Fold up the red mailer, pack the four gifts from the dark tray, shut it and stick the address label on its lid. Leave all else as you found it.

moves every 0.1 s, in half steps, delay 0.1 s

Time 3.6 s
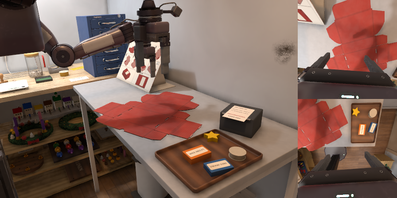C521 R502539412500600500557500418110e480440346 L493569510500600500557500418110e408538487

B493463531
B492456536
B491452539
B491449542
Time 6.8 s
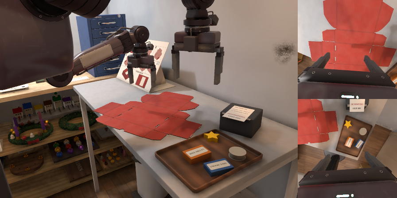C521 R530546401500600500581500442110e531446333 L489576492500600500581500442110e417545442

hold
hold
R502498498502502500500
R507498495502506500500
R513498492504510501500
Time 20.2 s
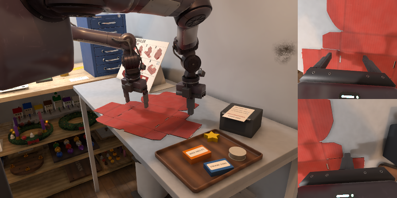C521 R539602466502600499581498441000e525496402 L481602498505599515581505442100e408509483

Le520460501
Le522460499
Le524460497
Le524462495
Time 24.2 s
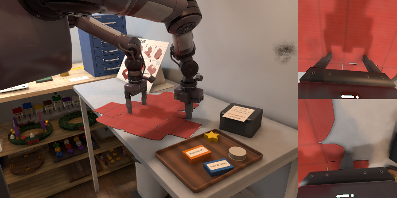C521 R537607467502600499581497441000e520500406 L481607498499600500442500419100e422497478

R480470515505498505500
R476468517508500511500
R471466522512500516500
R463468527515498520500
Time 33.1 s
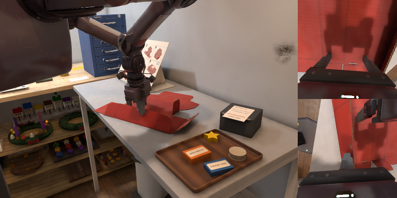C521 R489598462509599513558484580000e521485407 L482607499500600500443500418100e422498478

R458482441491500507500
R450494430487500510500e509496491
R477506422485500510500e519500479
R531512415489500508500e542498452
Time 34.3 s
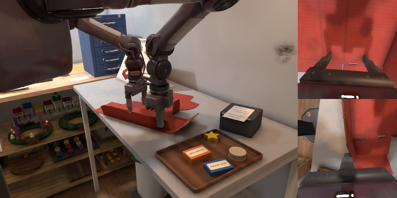C521 R507599440500600501558500581000e536488387 L482607499500600500443500418100e421499478

R466502561
R448504550
R440504534
R433504525
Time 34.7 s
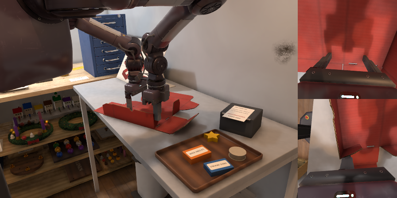C521 R501599451500600500558500581000e530490397 L482607499500600500442500418100e421498478

R444504504
R454502492e488500514
R487494494
R531486506
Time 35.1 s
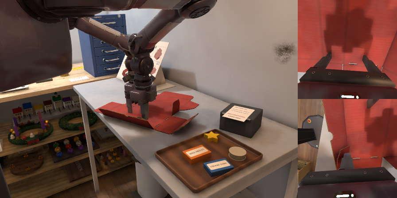C521 R490599451500600500558500581000e527490400 L482607499500600500442500418100e422498478

R559476502
R567464485
R555452474
R536440471
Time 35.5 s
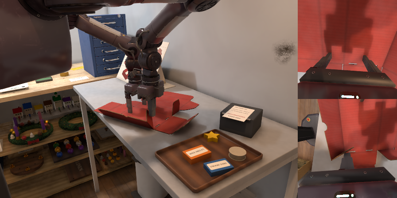C521 R503592450500600501559500581000e533484392 L482607499500600500442500418100e422498478

R504450501498500500540 L495510495
R469480555498500500540 L495482497
R446500592500500498540e443508585 L483448494500502498460
R437504598500500498540e430510590 L456420492500502498460
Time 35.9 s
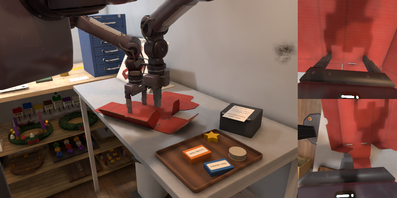C521 R502585455499600500558500581002e529482399 L482605498500600500442500419100e418494481

R447500572500500500540e441510569 L435414483500500500460e433434544
R472498530502500500540 L432416475e432438534
R496518501502500500540 L432440461500500500460e437458523
R505552493500500500528 L429476441500500502460
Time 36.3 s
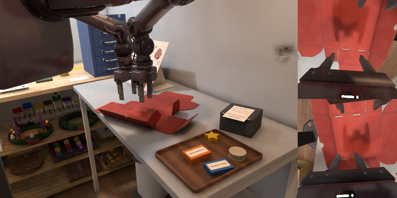C521 R493586469500600500558500581059e521484407 L468587495501600500442501419065e401481490

R506574497 L424496432500500502460
R500580500 L422502432498500500460
R498560498 L420502432498500500460
R497528496 L417500429500500502460e448498507
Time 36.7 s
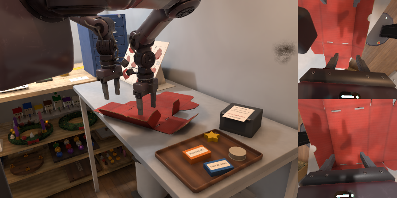C521 R494601468500600499558501581080e518493410 L452586481501600500441501419042e386480493

L436498442500500502465e468496502
L472500472
hold
hold
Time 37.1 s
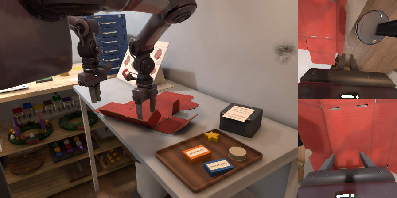C521 R493603468500600500558500581080e518494410 L441586471500600501442501419000e381480493

L502500498
hold
hold
hold
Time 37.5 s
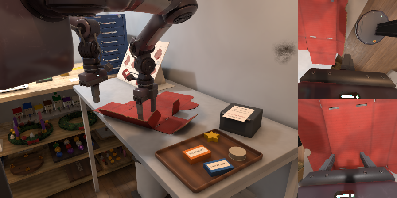C521 R494603468500600500558500581080e518494410 L442586472500600500442500419000e381480493

hold
L500500498
hold
hold
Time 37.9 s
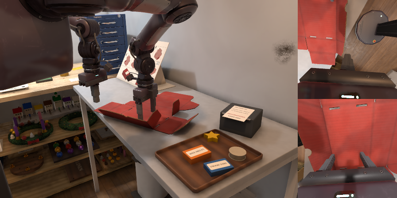C521 R494603468500600500558500581080e518494410 L441586471500600500441500419000e381480493

R500500498 L500500498
R502500498 L501502496
hold
hold
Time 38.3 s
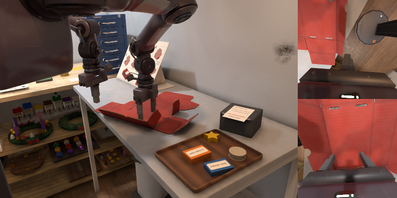C521 R494603468500600500558500581080e518494410 L442586471500600500441500419000e382480493

L500498498
R499502496 L500502498
R500514498 L500528500
R502528500 L502554502
R502536500 L504560501
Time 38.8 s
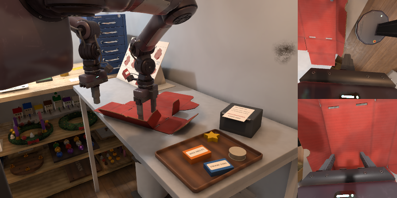C521 R494606468500600500558500581080e517496410 L442591472500600500442500419000e383484493

R502532500 L503552504
R502530498 L508532525e514512498
L522512554
L540502559
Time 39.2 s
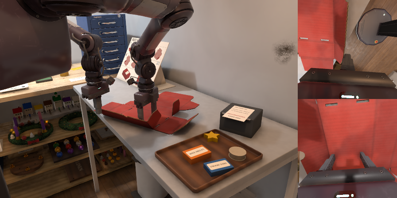C521 R494607469500600500558500581080e515497411 L443600475500600500441500419000e386487493

L555500545
L566502521
L574506496
L569506474
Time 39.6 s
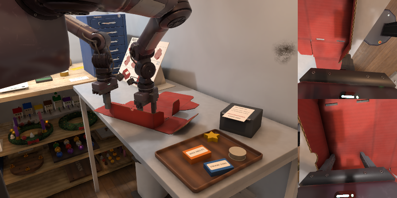C521 R494607469500600500558500581080e515497411 L454599484500600501442501419000e396488491

L557506458e552506483
L547504445
L527500450
L512500454
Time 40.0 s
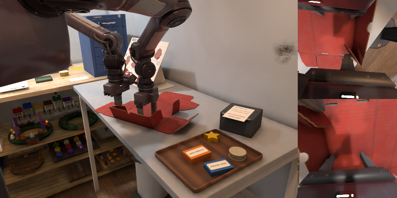C521 R494607469500600500558500581080e515497411 L465600476500600501441500419000e405490488

L502498467
L495490509
L491480550
L475468564
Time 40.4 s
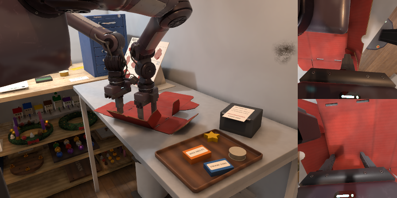C521 R494607469500600500558500581080e515497411 L465598473500600501441501419000e404489489

L459458556
L459446536
L465444521500494500500e451458511
L468472533500464500500
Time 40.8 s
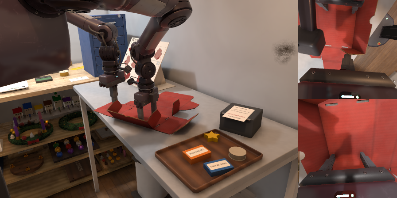C521 R494607469500600500558500581080e515497411 L456588483501600501442501419000e392481492

L467506551498434500500
L464522561498420500500
L464526563500418500500
L464528560500418500500e470522504
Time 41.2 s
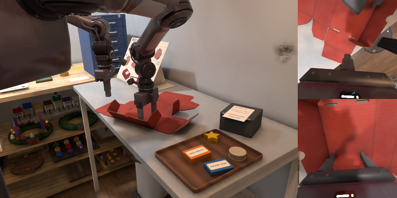C521 R494607469500600500558500581080e515497411 L448589494501600500488500401000e383485493

L465528557500420502500
L465530555502420502500
L465534551502418502500
L462538550502418500500
